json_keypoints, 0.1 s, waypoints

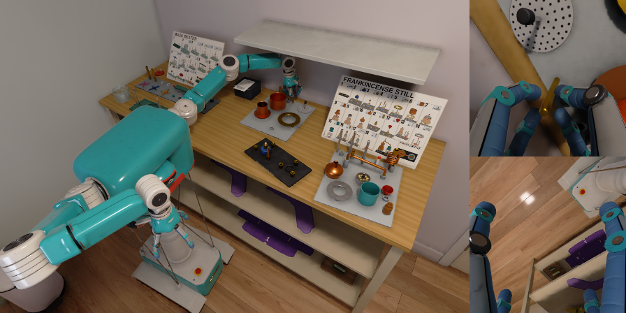R 354 -222 1031, 0 0 -100, 0 100 0, 126, tips 0 -73 123, 72 0 123, 0 72 123, -72 0 123. L 364 805 929, 15 19 -97, 15 -98 -16, 24, tips 0 19 123, 19 0 123, 0 -18 123, -19 0 123. Base. Camera 795 -503 1798, -39 60 -70, 87 48 -8
{"right": {"points": [354.0, -222.6, 1150.5, 353.7, -295.5, 1030.5, 353.7, -149.4, 1030.6], "thumb": [0.0, -72.6, 123.2], "index": [72.4, 0.0, 123.3], "middle": [0.0, 72.4, 123.3], "ring": [-72.4, 0.0, 123.3]}, "left": {"points": [346.1, 783.1, 1046.0, 367.2, 784.0, 925.9, 360.7, 826.8, 933.1], "thumb": [0.0, 18.9, 123.0], "index": [18.5, 0.0, 123.1], "middle": [0.0, -18.3, 122.8], "ring": [-18.9, 0.0, 123.1]}, "base": [0.0, 0.0, 0.000]}

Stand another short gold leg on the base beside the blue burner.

{"right": {"points": [353.7, -222.7, 1150.6, 353.4, -295.7, 1030.5, 353.5, -149.6, 1030.6], "index": [72.3, 0.0, 123.3], "ring": [-72.3, 0.0, 123.3]}, "left": {"points": [346.2, 783.1, 1046.1, 366.6, 788.3, 926.7, 361.4, 822.5, 932.4], "thumb": [0.0, 14.4, 123.0], "index": [14.0, 0.0, 123.1], "middle": [0.0, -14.8, 122.8], "ring": [-14.4, 0.0, 123.1]}, "base": [-0.9, 0.0, 0.000]}
